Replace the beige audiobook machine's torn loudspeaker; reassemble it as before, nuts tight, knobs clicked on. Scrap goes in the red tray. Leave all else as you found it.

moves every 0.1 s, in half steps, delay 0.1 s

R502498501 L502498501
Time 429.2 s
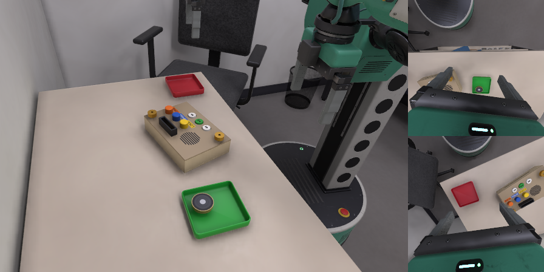C540 R496575455501600500519500402110e512531546 L558576364500600500520500402110e636537316

hold
R504500499498500499500
R509500494493502496500
R516502488488504493500e499504506
R521502483485506489500e502498508
R528500477480508486500e502496508
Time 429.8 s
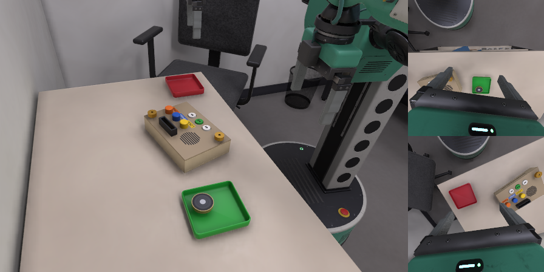C540 R497576453504600496518495402110e512531546 L558576364500600500520500402110e636537316

R532498470477512483500e500502510
R537494465473514480500e501502512
R540490460469516474500e499508515 L501498504
R543482457466520471500e500508518
R544474453465524465500e501508520
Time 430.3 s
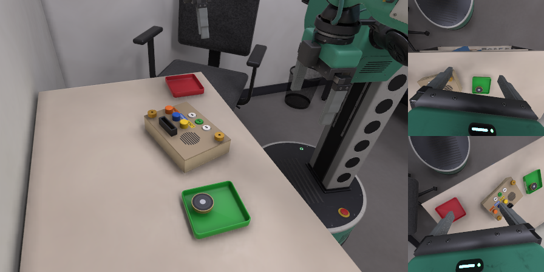C540 R506575444518595474504473404110e512531550 L558576364500600500520500402110e636537316

R542466451464530461500e503506522
R538456450463534457500e504506524
R531444450460538452500e504504526
R520434452461542448500e504504528
R506428457462546441500e502512528
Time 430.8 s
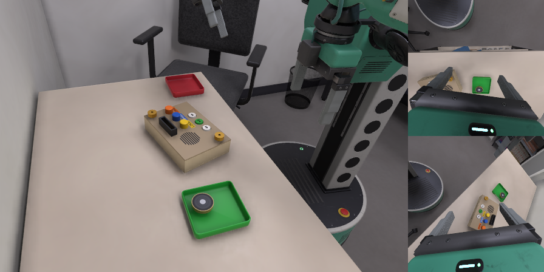C540 R515566431536570439465449421110e513532556 L558576364500600500520500402110e636537316

R493422461463548437500e502514528
R480418466464552433500e504510526
R464418469465554428500e503512520
R452424472468556423500e501514512
R442434472471556419500e498512499
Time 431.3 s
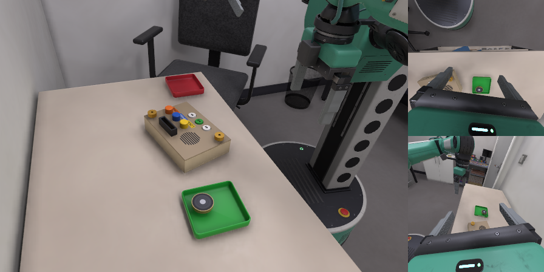C540 R512546421528525407412468465110e515533563 L558576364500600500520500402110e636537316

R442448471476554415500
R444466470482550414500
R453488468486546413500e487518464
R461510466492544414500e486520456
R474532467500542414500e486518450
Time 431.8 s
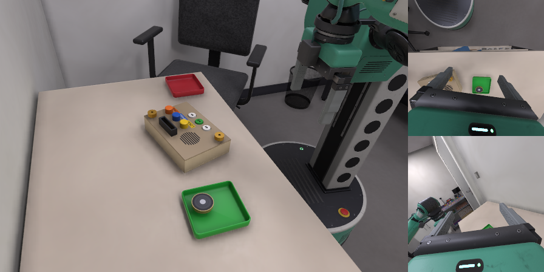C540 R497535412488500401408539511110e513535559 L558576364500600500520500402110e636537316

R485552471509540414500e488514449
R495568479515538414500e491512451
R502580491522538417500e493508452
R508586508526542418500e495504454
R508588527531546421500e497500462
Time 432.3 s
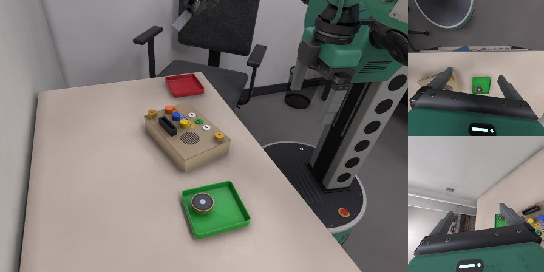C540 R493550405463529412470586541110e511538546 L558576364500600500520500402110e636537316

R507584546534548426500e499496469
R502574563535550432500e500494482
R498562579535552438500
R498548587534552445500
R497536591534550451500
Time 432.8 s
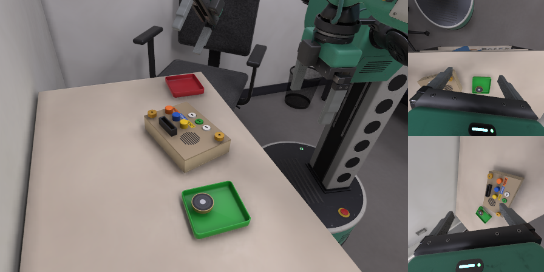C540 R494571418465575444546565560110e510538541 L558576364500600500520500402110e636537316

R498522589531548458500
R500514586530544462500
R501506582527540467500
R503500575524534472500
R505494567523530476500e501498504
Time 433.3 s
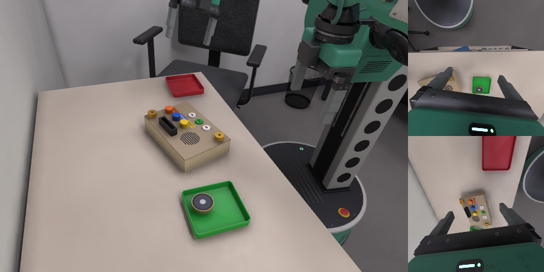C540 R494577440483596479586525544110e511535543 L558576364500600500520500402110e636537316

R507492556520526479500
R509492545517520484500
R506492536512514489500
R506494525508510492500
R504496518505506495500
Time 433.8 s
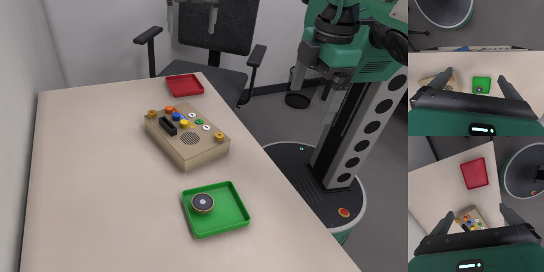C540 R495576453498600498596503527110e511533545 L558576364500600500520500402110e636537316

hold
hold
hold
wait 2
R503496503
hold
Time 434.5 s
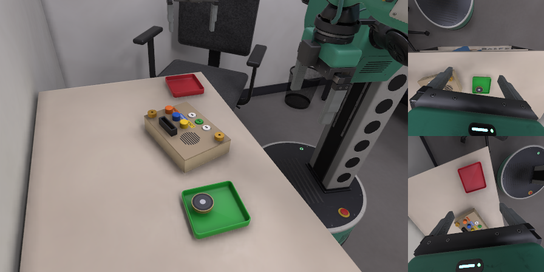C540 R496576455500600500597500525110e511533545 L558576364500600500520500402110e636537316

hold
hold
B501501503
B503504514
B507509530
B511514546
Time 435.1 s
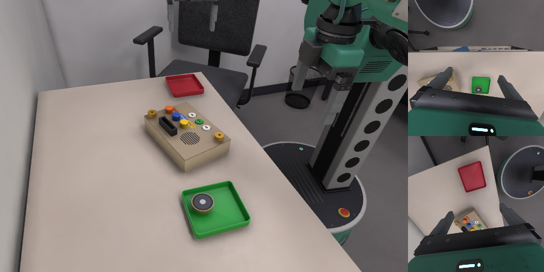C540 R496575453500600500597500526110e510533543 L559575363500600500521500402110e638537316

B514518558
B515521567
B515522572
B515521572
B515520566
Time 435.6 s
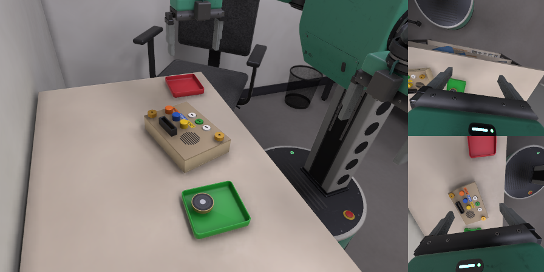C540 R500576412500600500589500546110e496533504 L581576338500600500541500409110e668537308

B513517556
B510513543
B506508527
hold
hold
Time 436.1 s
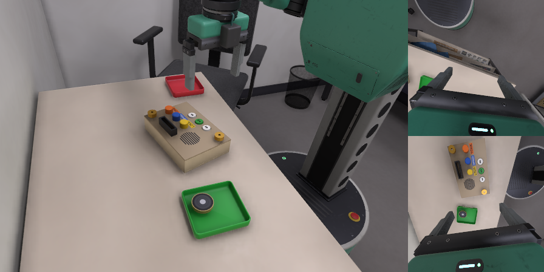C540 R511576379500600500579500561110e489533469 L604576320500600500557500418110e695537308

hold
hold
hold
hold
hold
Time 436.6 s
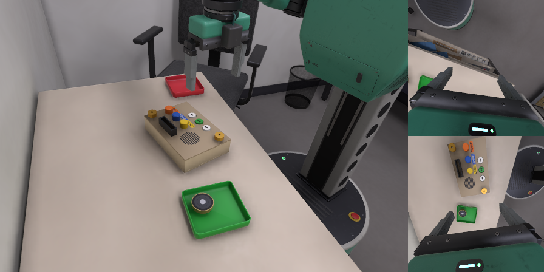C540 R511575379500600500579500561110e490533468 L604576321500600500557500418110e695537308

hold
R499502504500500500460 L488502511500506500500
R496508507500500500460 L472508519502514501500
R489518513500500500460 L443518536503526503500
R484526520500500500460 L420524552503538505500
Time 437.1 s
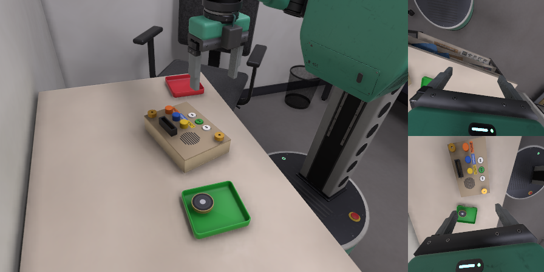C540 R511576379500600500579500561080e489534469 L601577322499600500553501416110e693535307

R479536525500500500466 L404528562506546507500e398444485
R474544529 L398532565506550507500e388448487
R473552533 L394534566506550509500e381458491
R471556534 L394534566504550509500e377472494
R469556536 L394532566505550511500e373482501
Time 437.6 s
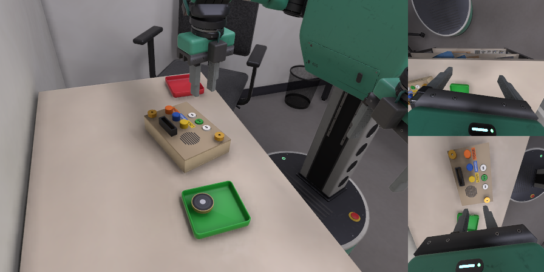C540 R505587385500600500579500561034e486539475 L577585337496600506516506402110e667523303

R469556536 L394534566503552512500e376492504
R471552534498502500500 L392534566503552512500e375502509
R472548531 L392534566503552512500e376508515
R477540526 L392532566503550514500
R484532520 L392534566503550514500
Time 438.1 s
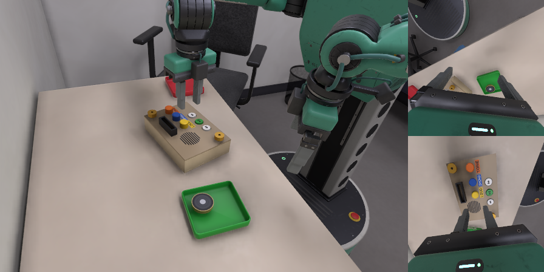C540 R497601394500600499580501560034e483547485 L549594353492599512470509405110e635520305

R491518512 L394534566501550514500e388532528
R494512510 L396534563502550516500e391534536
L399530561500546516500e402536537
L408528554499542515500e412540537
L431520541500532510500e435534530
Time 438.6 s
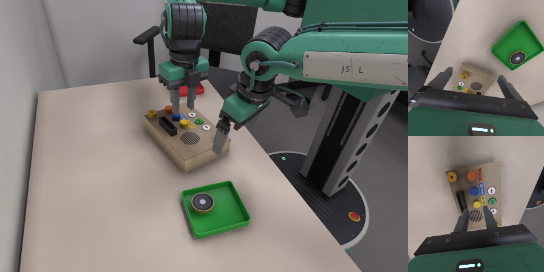C540 R494607397500600500580500561034e483550489 L522603370487597518432504427110e607528313

L457512527500520508500e461522519
L480504513499510506500
hold
L502498500
hold
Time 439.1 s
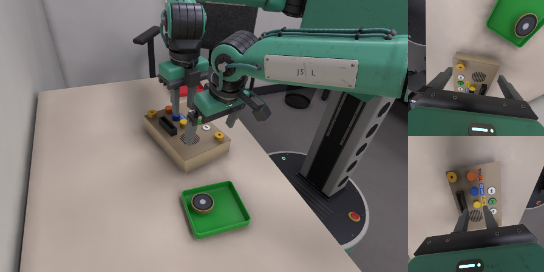C540 R494607397500600499580501561034e483550489 L511607376485597520420500440110e598533317

hold
L502498500
R502498500 L504496499
hold
hold
R502498500
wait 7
R504504501 L499500504505500503460
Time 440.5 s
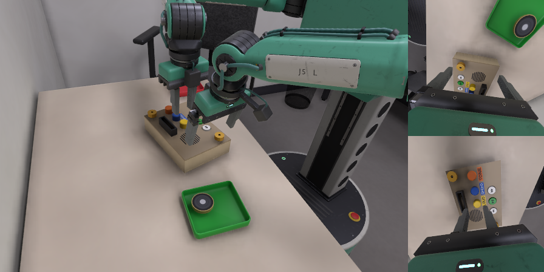C540 R494607397500600500580500561034e483550489 L511606376484597520420500440110e598532317

R505510503 L494502510510500506460
R505514503 L488506519517500512460
R504514501500502500500 L480508527523500519460
R504524501 L475510535528500522460
R502536500 L473510535530500524500e512558483
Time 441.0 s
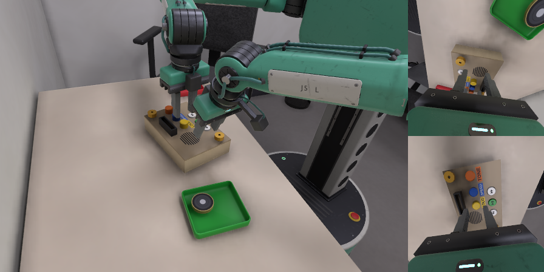C540 R495610397500600500580500560034e483552489 L508608380475591533420500440030e600538314

R500544500 L474510537533500525500e511566485
R502540501 L474510537533500525500e511574487
R502524501 L475512535530500524500e508574492
Re499500496 L478516530527500520500
L487524522520500514500
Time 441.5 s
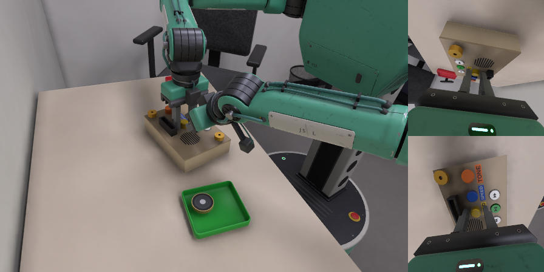C540 R495619397500600500580500560034e483557489 L501611389458572556420500440022e603554311

L494530512512500509500
L499532506
L500524502
L502524501
L504532501
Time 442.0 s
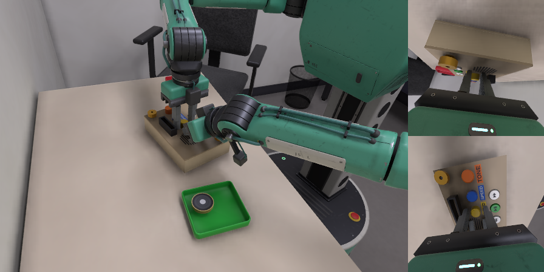C540 R495619397500600500580500560034e483555488 L499616392453563562420499440022e604565311

hold
hold
hold
L504532501
hold
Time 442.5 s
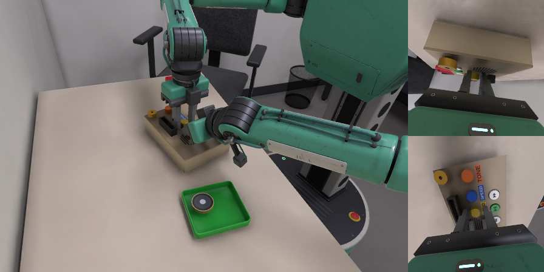C540 R495619397500600500580500560034e483555488 L499616392452562562420499440022e604567311

hold
hold
R498498499
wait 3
R500500500500500500466
hold
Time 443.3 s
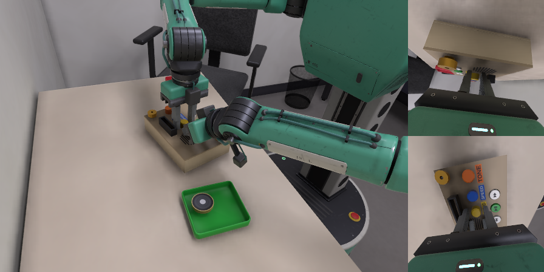C540 R495619397500600500580500560034e483555488 L499616392452562563420499440022e604567311

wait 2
R500498500
R500492500
R500486500
R500480500
R498468500
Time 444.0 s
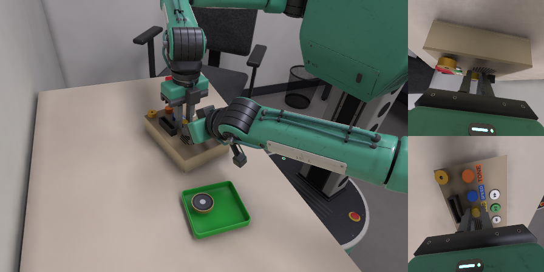C540 R495619397500600500580500560022e483555488 L499616391452562563420499440022e605567311

R498464500
R486468491
R465470475
R440480456
R420494441
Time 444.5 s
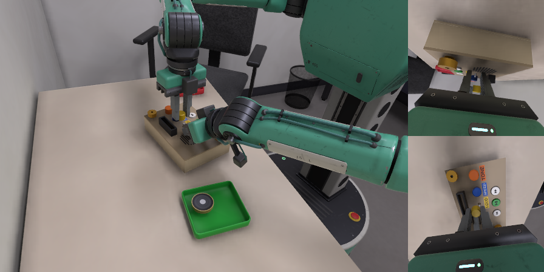C540 R492610395500600499580500560022e483552487 L499616392452562562420499440022e604567311

R420514441e512504436
R438532453
R455544467
R468554479
R480560486
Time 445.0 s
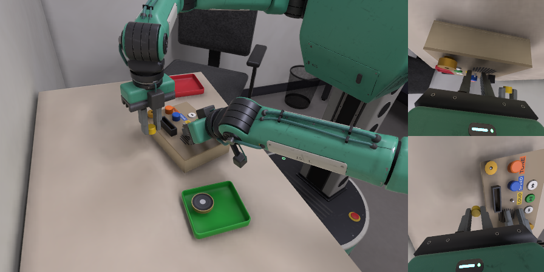C540 R475615382500600500580500560022e485554474 L499616391452562563420499440022e605567311

R488562491
R492558494
R495548497
R498532500
hold
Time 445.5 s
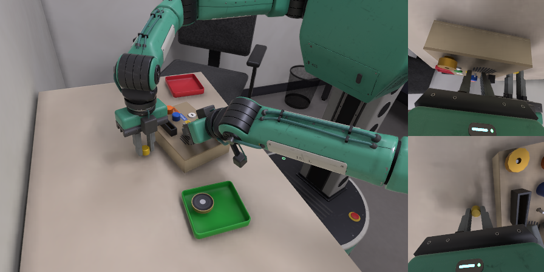C540 R471629379500600500580500560022e487562470 L499616391452562563420499440022e605567311

hold
hold
hold
R500502500500500500513
hold
hold
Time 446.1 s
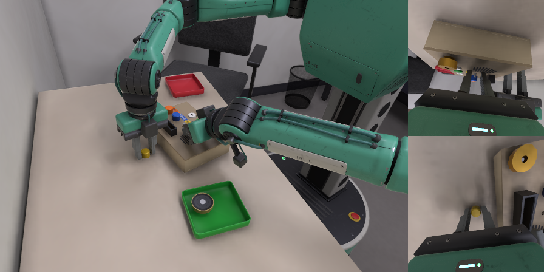C540 R472631379500600500580501560035e487563470 L499616391452562562420499440022e605567311

hold
R499496502
R499486502
R500470502e499482496
R503444503e498468500
R506424509e496460507
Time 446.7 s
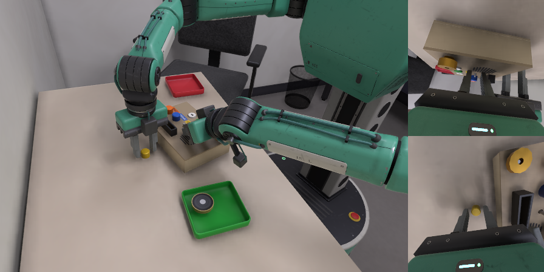C540 R471628380500600500580501560035e486562470 L499616391452562563420499440022e604567311

R516414525e492458527 L505522503e489506507
R528418541e490460544 L504508501e494494501
R544442564e486468565 L502488501
R556472581 L499472506
R559500587 L491468523493500496500
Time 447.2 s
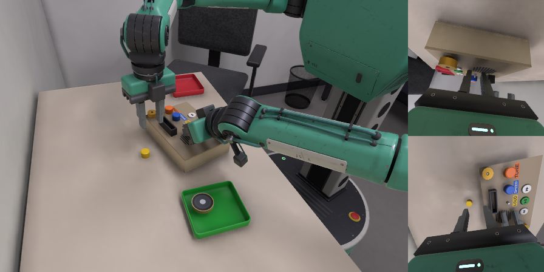C540 R477609387499600499580501560035e484551480 L499616391454563562420500440022e604565311

R556516579 L485484534488500493500
R540522558 L482498535488500493500
R525518535 L485504524490500494500
R514508515 L493504512
hold
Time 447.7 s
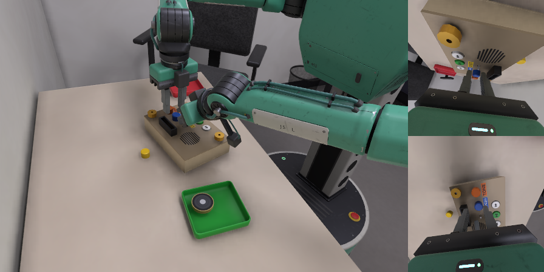C540 R488612404499600499580501560035e482553497 L495613398457570557420500440022e596558316

hold
R502500500
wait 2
R502500501
R504500501 L502500501
hold
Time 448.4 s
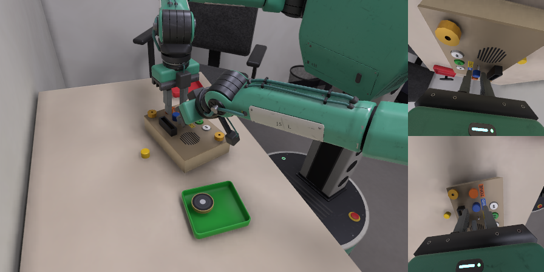C540 R489612405500600500580500560035e482553497 L495613398457571556420500440022e595557316

hold
L502498501
Le495494503
hold
hold
R502510500 L502510500
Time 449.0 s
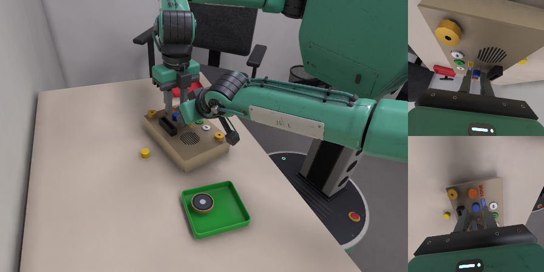C540 R489613405500600500580500560035e482554497 L495613399457571556420500440022e594556316

R502524500 L502520500
R502532500 L502528500
R502528500 L502526500
R502516501 L502524500
R500506502 L502532500
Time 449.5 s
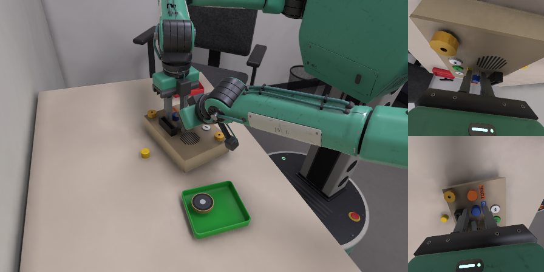C540 R489618405500600500580500560035e482556497 L495616399457570557420499440022e594559316

L502534500
hold
hold
hold
hold
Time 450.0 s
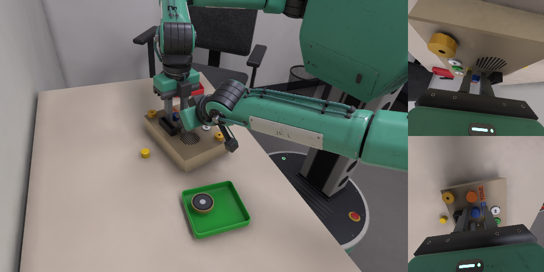C540 R489619405500600500580501560035e482557497 L494617399456569558420499440022e595561316

hold
R500498498
R498498499
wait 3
R500500500500500500465
hold
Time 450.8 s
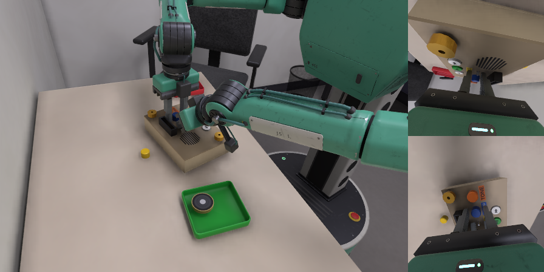C540 R489619405500600500580501560035e482557497 L494617398456569558420499440022e595561316

hold
hold
R500496500
R500490500
R500484500
R500478500 L506534501
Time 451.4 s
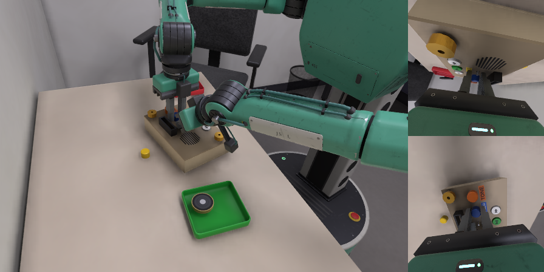C540 R489619405500600500580500560022e482557497 L494617398456568558420499440022e595561316

R500468500
R500454500
R498464517
R493474541
R488480571e503486565
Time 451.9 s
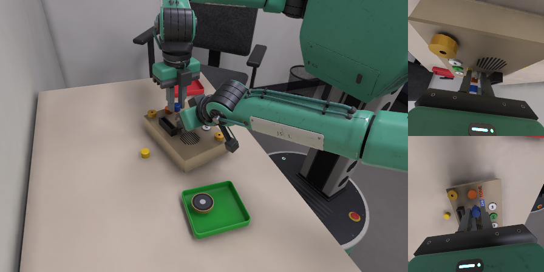C540 R489611407499600499580501560022e482554498 L495617398456569558420499440022e595561316

R484490598
R484516606
R486548598
R488576573
R492590545e510530541
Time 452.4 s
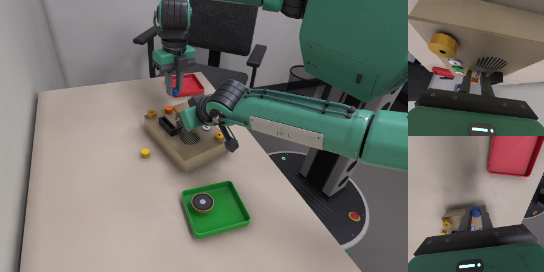C540 R485615431500600499580501560022e484555521 L495617399456569558420499440022e595561316

R496582519 Le488500509
R497560507
R500534500
hold
hold
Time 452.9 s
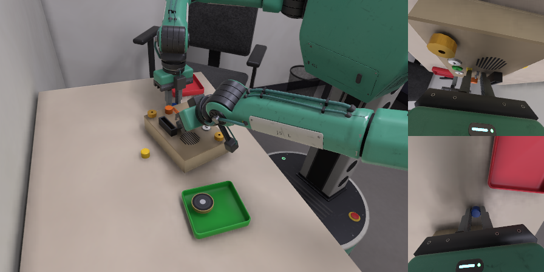C540 R484631435500600499580501560022e486560526 L494617399456569558420499440022e595560316

R500502500
hold
R500502500500500500513
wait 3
R500492500
R500480500
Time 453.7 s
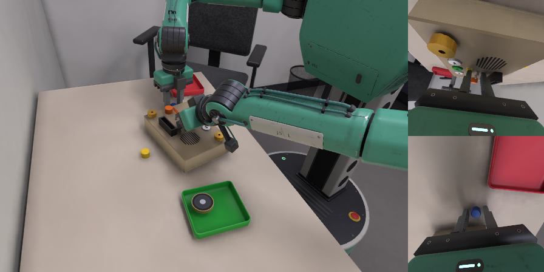C540 R484631435500600499580501560035e486561526 L494617398456569558420499440022e595560316

R501458496 L504528501
R500434490 L504516501
R499420471 L504498501
R498422447 L502478501
R499442424 L493468514
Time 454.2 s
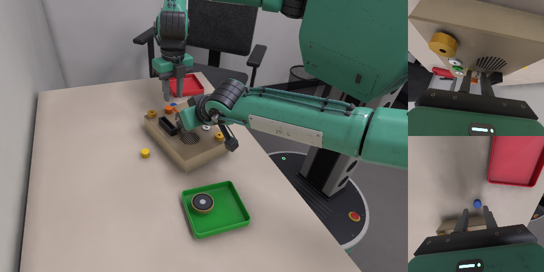C540 R484619433500600499580501560035e485556525 L495616398457570557420500440022e595559316

R500470414 L481476531
R501494424 L474494539
R497502445500500500500 L477502532e467498526
R499502469 L486502520
hold
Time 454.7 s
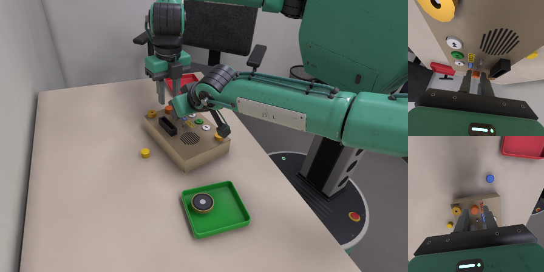C540 R483612414500600500580500560035e482554507 L490613405458571556420500440022e588556321

R503500497 L501498504
R502500501500500500500
hold
R502502500 L504504499
R504508499 L504514499
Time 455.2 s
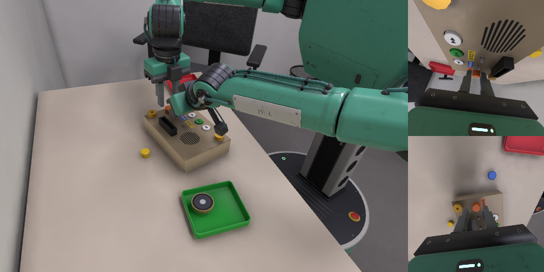C540 R483612413500600500580500560035e482554505 L489613406458571556420500440022e587556322

R504516499 L504524499
R502520501 L502528500
R502522501 L502526501
R502524501 L502530500
R500522500 L502534500500498498500
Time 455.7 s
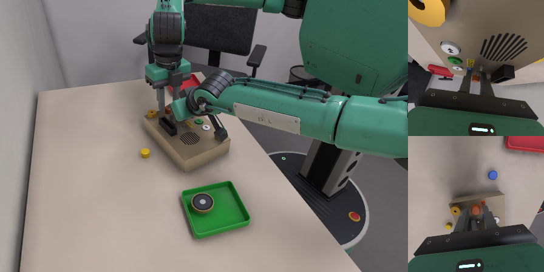C540 R483617413500600500580500560035e482556505 L489617406457570557420499440022e587559322

hold
hold
L504534501
hold
R500498498500500500465
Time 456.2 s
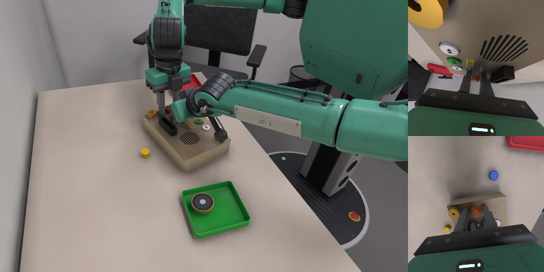C540 R483619413500600500580500560035e482558505 L489617406455568558421499439022e588560322

hold
R500500500
hold
R500496500e500492498
R500492500
R500486500
